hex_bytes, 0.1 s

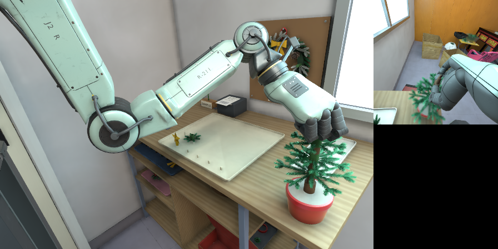R 267 283 442, 35 93 12, 33 0 -94, 6, tips 22 38 128, 24 71 131, 8 55 76, -14 52 68. Camera 521, -5 44 89, 99 12 0

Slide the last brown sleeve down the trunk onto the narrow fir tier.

800800800800800800F088057F38077FF80E800800800800800800800
